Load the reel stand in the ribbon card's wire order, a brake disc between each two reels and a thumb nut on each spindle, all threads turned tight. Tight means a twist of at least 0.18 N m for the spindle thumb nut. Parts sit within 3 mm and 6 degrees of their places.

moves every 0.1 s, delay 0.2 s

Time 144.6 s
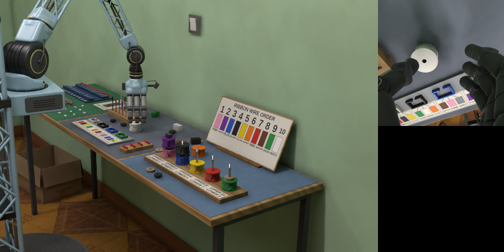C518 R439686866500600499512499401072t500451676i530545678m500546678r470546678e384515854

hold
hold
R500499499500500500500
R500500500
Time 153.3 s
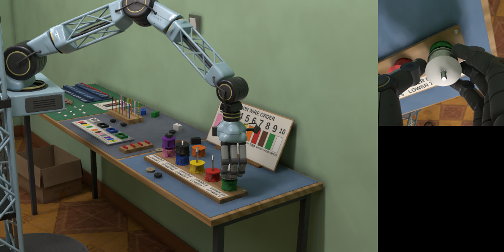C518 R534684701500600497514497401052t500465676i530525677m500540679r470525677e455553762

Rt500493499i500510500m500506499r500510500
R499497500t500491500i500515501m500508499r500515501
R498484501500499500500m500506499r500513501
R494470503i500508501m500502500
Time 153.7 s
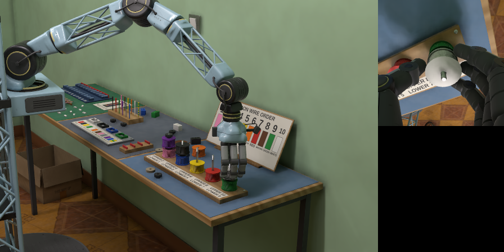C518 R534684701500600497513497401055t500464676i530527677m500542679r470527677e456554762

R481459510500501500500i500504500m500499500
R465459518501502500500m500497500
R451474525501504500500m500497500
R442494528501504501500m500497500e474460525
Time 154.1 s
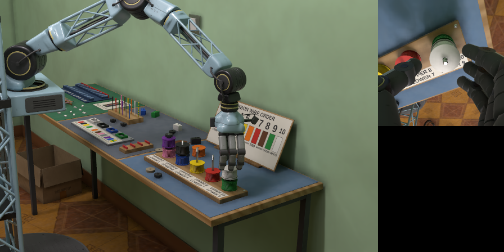C518 R531674703500600497513497401068t500456676i530541678m500548678r470541678e451545765

R440513530501505501500m500497500
R441521530501505501500
R441525529501505501500m500498500
R442527528501505501500
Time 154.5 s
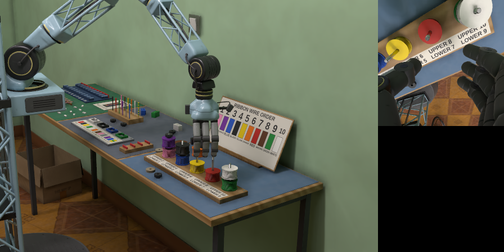C518 R508669714501600498507498400065t500456676i530542678m500544678r470541678e440526774

R444529528501505501500
R447529526500504501500
R457527521
R470522516501501501500
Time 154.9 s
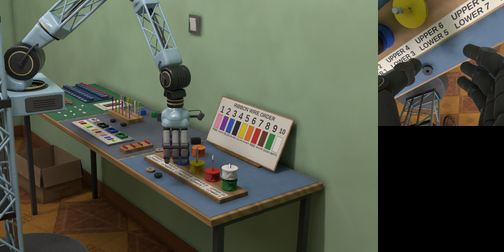C518 R484680726501600499500499400064t500456676i530542678m500543678r470541678e434519777

R485513508
hold
R500500500500500500500
hold
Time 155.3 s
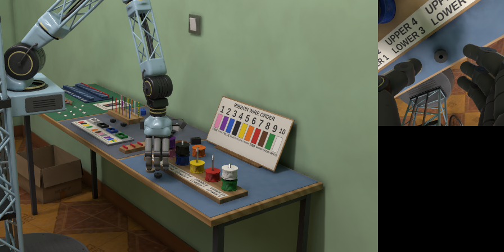C518 R470689732500600500498500400064t500456676i530542678m500543678r470541678e433518775

R500500500
Rt500502500i500498501m500498500r500499501
R500502500500501500500t500506500i500495501m500495500r500495501
R500504500500503500500t500509500i500492500m500491500r500492500
R500508500500504500500t500506500i500494500m500495500r500495500
R500511500500503500500t500506500i500494500m500494500r500494500
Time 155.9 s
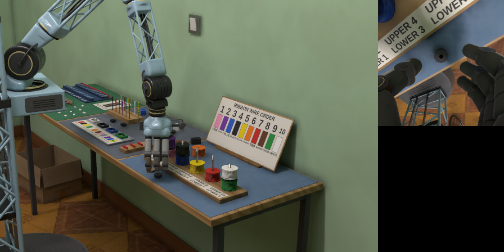C518 R470690732500600500497500400061t500457676i530541679m500541678r470541678e433519775

R500518500t500502500i500498500m500499500r500499500
R500522500t500507498i500496499m500496499r500496499
R500519500t500502500i500498500m500497500r500498500
R500511500t500505498i500497499m500497499r500497499
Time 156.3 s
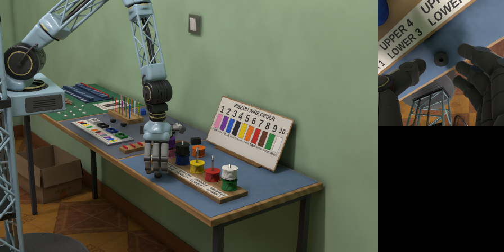C518 R470693732500600500493500400048t500464676i530534679m500535678r470534678e436522773

R500504500t500499500i500499500m500499500r500499500
Rt500499500
hold
hold
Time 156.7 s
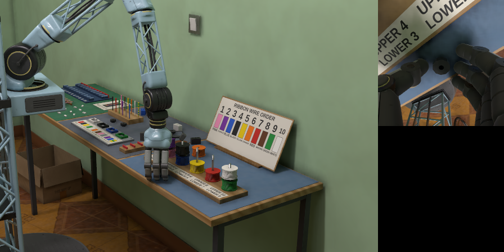C518 R470700732500600500493500400040t500468675i530531678m500532678r470531678e439526771

R499500500500501500500t500502500i500497500m500497500r500497500
Rt500506500i500493500m500494500r500494500
Rt500509500i500490500m500490500r500491500
Rt500511500i500490500m500489500r500490500
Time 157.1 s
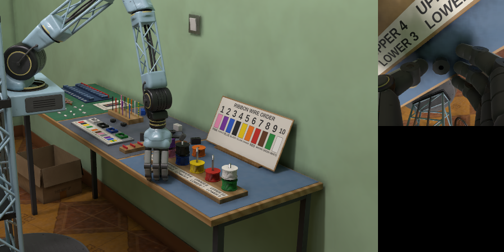C518 R470700732500600500492500400040t500467675i530530678m500531678r470530678e439526770

Rt500502500i500499500m500499500r500499500
Rt500505498i500498499m500498499r500498499
Rt500507497i500498499m500496498r500498499
hold
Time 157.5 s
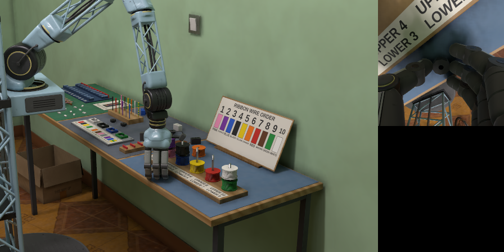C518 R470700732500600500492500400027t500474676i530522678m500524678r470523678e439526770

Rt500507498i500497499m500494498r500497499
Ri500497499m500493498
Rt500505499m500492498r500498500
R500499500500497500500
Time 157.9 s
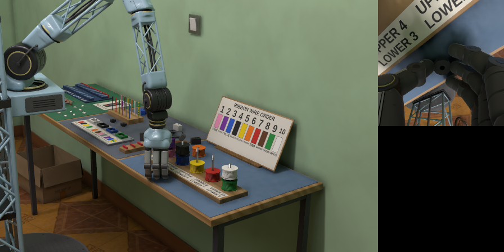C518 R470700732500600500492500400024t500477674i530519677m500525678r470520677e439526770

R501493500500483500500
R502485499500468500500t500505499r500499500
R505476497500458500500t500506499i500499500m500491498
R510470496500455500500
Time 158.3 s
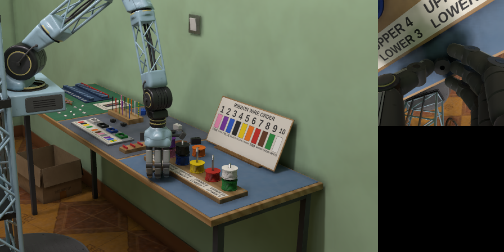C518 R470698732500600500508500400024t500477675i530518676m500525678r470518677e438525770

R517468492500453500500r500499500
R524468489500452500500t500506498i500499500m500490497
R530471486500450500500r500499500
R534475485500449500500i500499500r500499500
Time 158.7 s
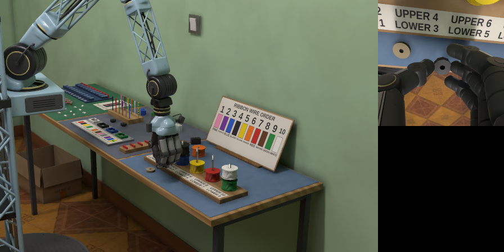C518 R474688731500600500562500421024t500478675i530517676m500525678r470518677e430517765

R535480484500448500500
R536483484500448500500
R538485483500448500500
R539486483500447500500
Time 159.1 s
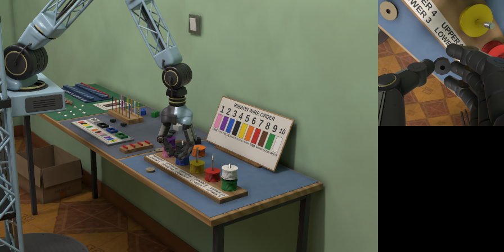C518 R490676724500600500600500494024t500478675i530516676m500525678r470517677e426514756

R538488483500448500500
R537490484500449499500
R537490484500451499500
R537491483500451499500
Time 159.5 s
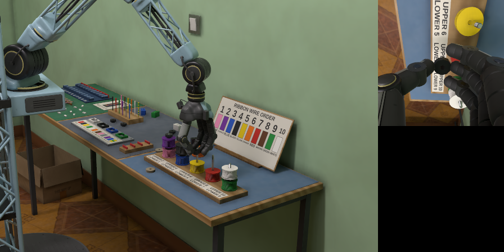C518 R504671718499600500582500558024t500478675i530516676m500525678r470517677e427519744

R538492483500452499500
R538492484499453499500
R536493485499454499500
R533495486500454500500
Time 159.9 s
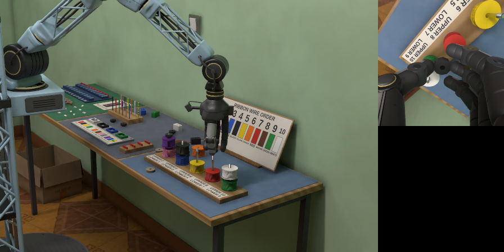C518 R522667710500600501515499599024t500478675i530516676m500525678r470517677e430528731

R527500487500456500500
R520503491500458499500
R511503496500470499500
R504501498499487499500
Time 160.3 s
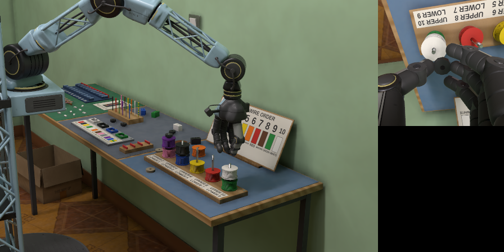C518 R535666704499600500452499587024t500478675i530516676m500525678r470517677e434540722

R501500500
hold
hold
R496505495501500500500
